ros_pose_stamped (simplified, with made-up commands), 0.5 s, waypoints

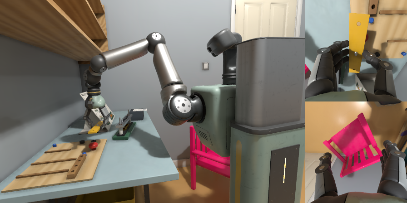R 485 -430 134, 0 0 -100, 0 100 0, 126, tips 0 -75 145, 23 74 147, 0 74 147, -23 74 147. L 277 569 126, 0 1 -100, 21 98 1, 31, tips 0 24 144, 23 -24 146, 0 -24 146, -23 -24 146. Base. Camera -491 492 338, 95 -26 -15, -27 -96 -6
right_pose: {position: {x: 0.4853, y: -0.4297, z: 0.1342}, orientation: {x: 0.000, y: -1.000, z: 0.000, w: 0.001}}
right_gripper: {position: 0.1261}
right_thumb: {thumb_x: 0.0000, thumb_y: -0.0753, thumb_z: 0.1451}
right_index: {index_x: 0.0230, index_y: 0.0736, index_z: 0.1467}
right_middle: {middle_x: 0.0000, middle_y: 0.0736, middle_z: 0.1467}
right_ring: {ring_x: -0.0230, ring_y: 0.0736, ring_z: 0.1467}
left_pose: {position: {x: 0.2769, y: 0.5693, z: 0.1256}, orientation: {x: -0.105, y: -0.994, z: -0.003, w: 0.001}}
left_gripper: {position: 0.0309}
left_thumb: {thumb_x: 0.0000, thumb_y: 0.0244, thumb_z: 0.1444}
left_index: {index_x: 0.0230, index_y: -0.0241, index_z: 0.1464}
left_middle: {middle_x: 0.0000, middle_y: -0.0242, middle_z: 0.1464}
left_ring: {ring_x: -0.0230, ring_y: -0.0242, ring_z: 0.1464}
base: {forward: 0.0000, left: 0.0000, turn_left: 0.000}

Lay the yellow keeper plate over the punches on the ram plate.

right_pose: {position: {x: 0.4853, y: -0.4299, z: 0.1337}, orientation: {x: 0.000, y: -1.000, z: -0.001, w: 0.001}}
left_pose: {position: {x: 0.3607, y: 0.4860, z: 0.1556}, orientation: {x: -0.134, y: -0.991, z: -0.002, w: -0.005}}
left_gripper: {position: 0.0159}
left_thumb: {thumb_x: 0.0000, thumb_y: 0.0114, thumb_z: 0.1404}
left_index: {index_x: 0.0230, index_y: -0.0171, index_z: 0.1444}
left_middle: {middle_x: 0.0000, middle_y: -0.0171, middle_z: 0.1444}
left_ring: {ring_x: -0.0230, ring_y: -0.0172, ring_z: 0.1444}
